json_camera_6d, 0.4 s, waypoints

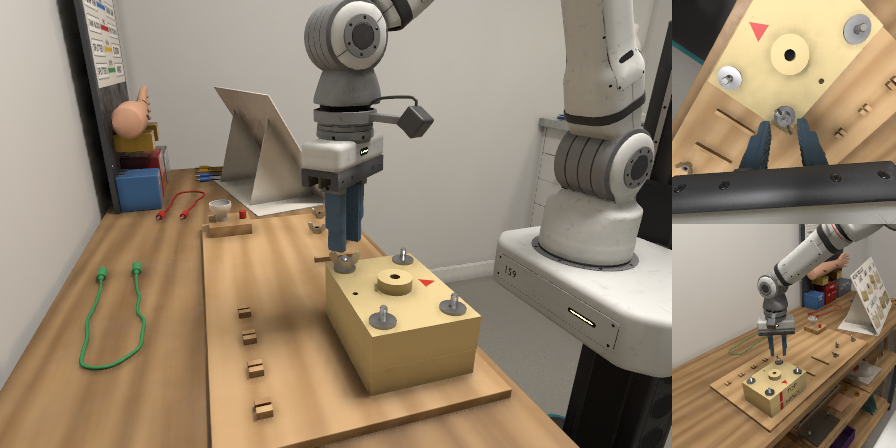R 11 15 528, 1 94 35, -51 31 -80, 28. Camera 328, 0 -94 -35
{"arm": {"position": [0.011, 0.015, 0.528], "rotation": [0.860, 0.175, -0.479, -0.510, 0.308, -0.803], "gripper": 0.028}}

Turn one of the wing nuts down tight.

{"arm": {"position": [0.011, 0.040, 0.537], "rotation": [0.851, 0.180, -0.493, -0.525, 0.305, -0.795], "gripper": 0.028}}
